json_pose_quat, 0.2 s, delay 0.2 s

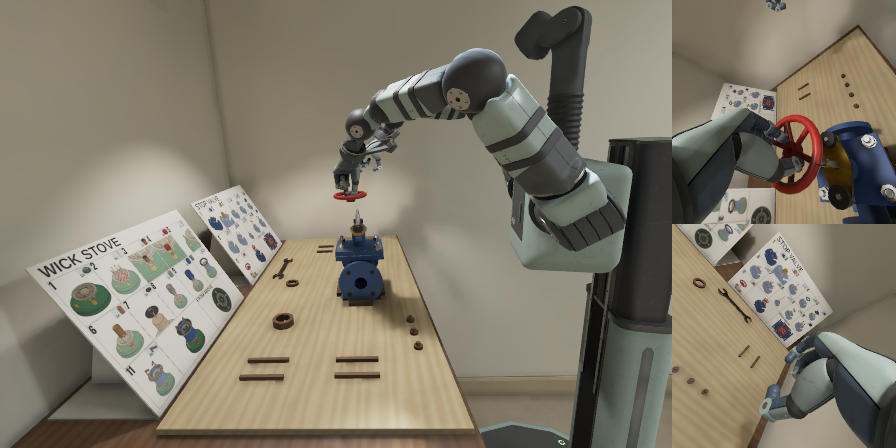R 560 -286 299, 0 0 -100, 98 22 0, 22, tips 14 15 90, 13 64 91, 5 37 62, -8 34 56. L 535 33 269, -1 1 -100, -70 71 1, 9, tips 14 -24 104, 13 -54 105, 5 -38 53, -8 -36 47. Base. Camera 284 876 417, 32 -92 -24, -95 -31 -6
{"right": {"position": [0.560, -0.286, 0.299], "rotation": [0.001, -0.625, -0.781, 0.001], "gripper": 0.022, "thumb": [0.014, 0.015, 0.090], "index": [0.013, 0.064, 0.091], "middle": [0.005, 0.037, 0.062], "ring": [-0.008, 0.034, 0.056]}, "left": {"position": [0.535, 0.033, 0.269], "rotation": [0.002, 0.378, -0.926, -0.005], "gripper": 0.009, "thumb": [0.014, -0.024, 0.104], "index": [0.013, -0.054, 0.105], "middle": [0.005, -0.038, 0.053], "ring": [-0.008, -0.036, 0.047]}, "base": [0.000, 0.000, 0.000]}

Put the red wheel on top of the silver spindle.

{"right": {"position": [0.559, -0.285, 0.300], "rotation": [0.000, -0.625, -0.781, 0.001]}, "left": {"position": [0.516, 0.040, 0.256], "rotation": [0.000, 0.378, -0.926, -0.010], "gripper": 0.000, "thumb": [0.015, -0.040, 0.099], "index": [0.015, -0.039, 0.100]}}
